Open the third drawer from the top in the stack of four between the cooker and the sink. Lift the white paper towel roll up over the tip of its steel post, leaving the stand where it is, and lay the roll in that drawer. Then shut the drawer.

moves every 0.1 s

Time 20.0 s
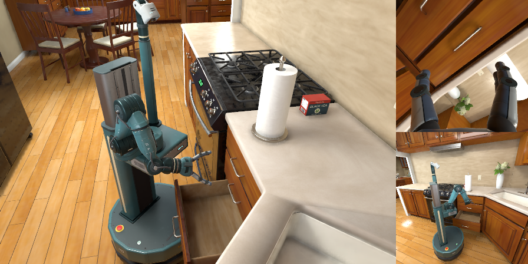C534 R511684462593528524495444582106t500436622i510563623m490563623e437621470

R520452513489495489500
R519452514488495489500
R518451514488495488500
R518451514488496488500
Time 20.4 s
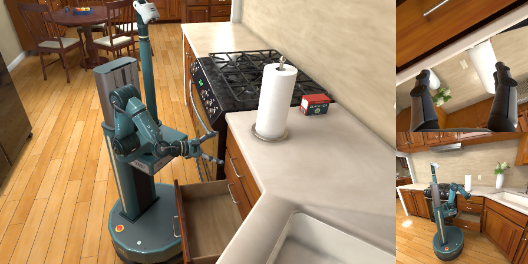C534 R520662468595517527481461590106t500436622i510563623m490563623e432617479

R518452515488496489500
R521454517488497489500
R525456520489497489500
R529462524489498490500
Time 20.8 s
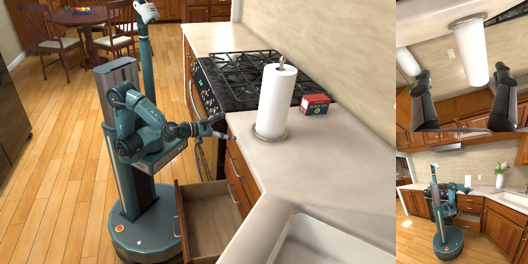C534 R530642476595507530472482594106t500436622i510563623m490563623e429616483

R533468526490499491500
R536475529491499493500
R536482529492499494500
R529488524494500496500
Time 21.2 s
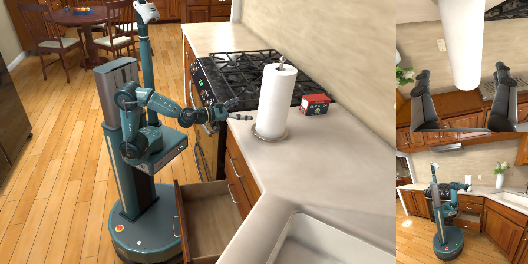C534 R545632489595501531469497595106t500436622i510563623m490563623e436616482

R520493517497501497500
R510497509
R503500503499500500500
hold
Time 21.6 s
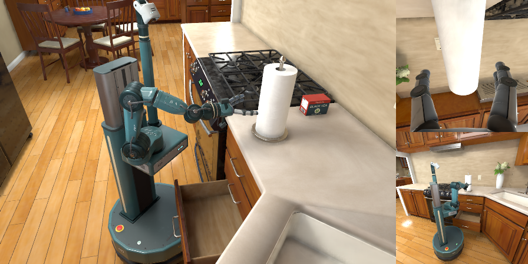C534 R549631492595500530470500595106t500436622i510563623m490563623e440616481

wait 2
Rt500495498i500505498m500505498
Rt500485491i500516491m500516491
Rt500476483i500525483m500525483
Rt500476480i500525480m500525480
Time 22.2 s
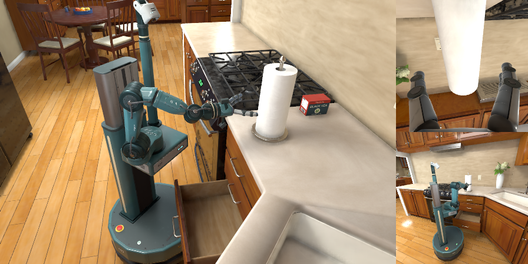C534 R549631492595500530470500595106t500428618i510571619m490572619e440616481

Rt500483484i500518484m500518484
hold
Rm500504496
Rt500499499
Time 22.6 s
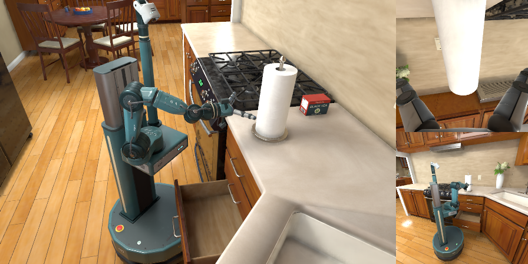C534 R549631492595500530470500595106t500407599i510592602m490593601e440616481

R501499500t500503503i500497503m500496504
R510500503t500508508i500495505m500494506
R520500506t500501502i500501500m500499501
R528501508i500502498m500501499
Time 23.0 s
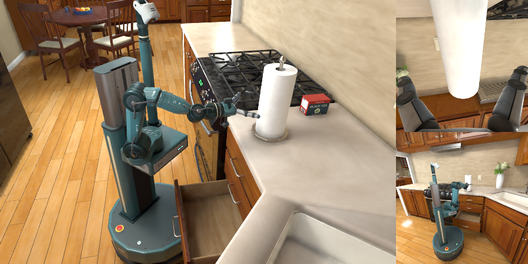C534 R553631493595501531469500595106t500412605i510587608m490587608e444616481

R532501510t500500499i500496502m500496502
R533500511t500503501i500494503m500495503
R532500510500501499500t500504503i500495503
R527500509t500505504i500500499m500501498e527509503
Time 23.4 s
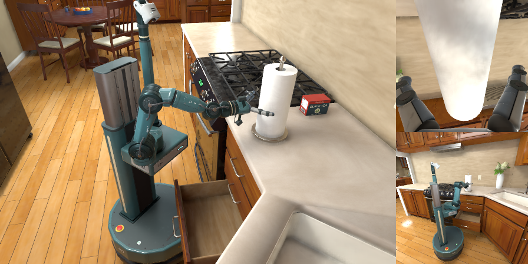C534 R568632498595500530470500595106t500413605i510582611m490582611e458618481

R521500507t500507506i500503498m500504497
R511499504t500503503i500500499m500500499
Ri500496503m500496503
R499499500t500504503i500492505m500492505
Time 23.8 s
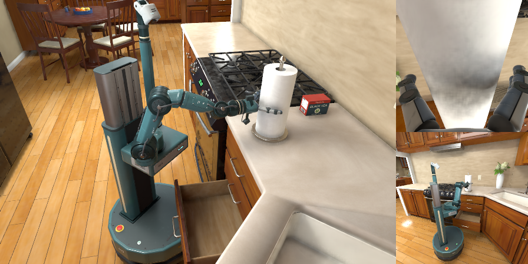C534 R574632500595500530470500595106t500417609i510583610m490583610e464620482

Rt500499499i500500499m500499500
Rt500499499i500502499m500502499
Rm500503498
R498499500i500502499
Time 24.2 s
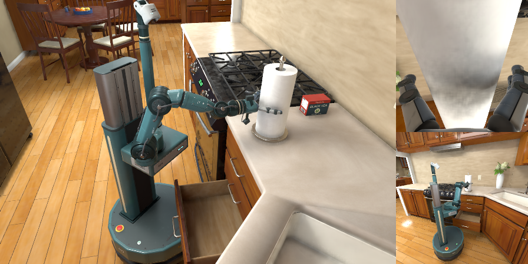C534 R574632500595500530470500595106t500417609i510583610m490583610e464620482

hold
R498499500
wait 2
Rt500504503i500496502m500496502
Rt500505504i500496503m500495503
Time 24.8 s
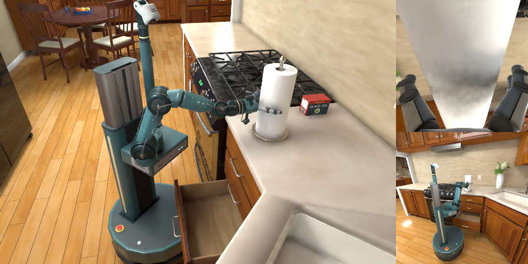C534 R574631500595500530470500595106t500419610i510581611m490581612e464620482

Ri500495503
Rt500504503i500496503m500495504
Rt500503503i500495504m500495504
Rt500503503i500495504m500495504
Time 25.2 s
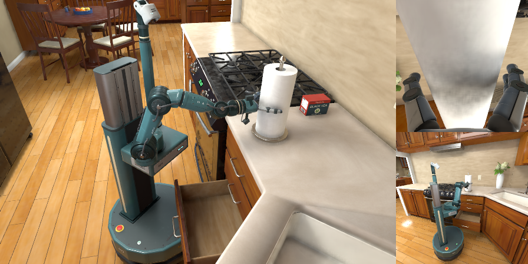C534 R574631500595500530470500595106t500423614i510576615m490575616e464620482

Rt500504503i500494504m500494504
Rt500506504i500493504m500494504
Rt500507504i500493504m500494503
Rm500494503
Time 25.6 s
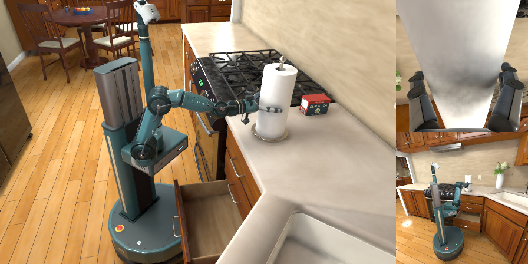C534 R574631500595500530470500595106t500428617i510570619m490570619e464620482

Rt500505503i500495503m500495503
Ri500496502
Rt500503502i500496502m500497502
Rt500503502i500495502m500495502
Rt500502501i500501500m500494502
